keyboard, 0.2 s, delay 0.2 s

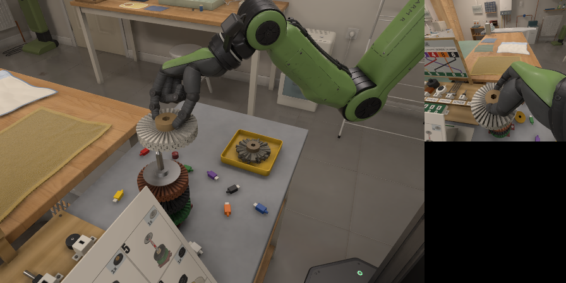R -84 291 428, -34 80 -50, -83 -1 56, 21, tips 16 22 124, 15 71 125, 7 45 63, -10 43 56. Camera 594, -1 63 78, 100 1 0

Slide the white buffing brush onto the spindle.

> a4 f11 w2 x15
